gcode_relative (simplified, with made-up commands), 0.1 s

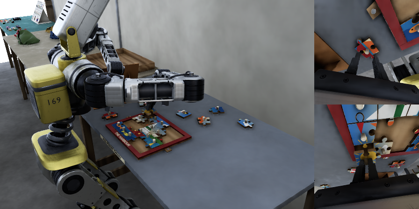R 368 27 860, -8 49 -87, -99 -15 0, 10. L 220 157 854, -17 20 -97, -77 -64 0, 34. Base. Camera -243 -1065 1486, 46 77 -44, 85 -53 -4

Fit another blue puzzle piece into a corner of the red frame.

T1 G91 G1 X0.1 Y-0.3 Z-3.9 A0.0 B0.0 C0.0 S0.0
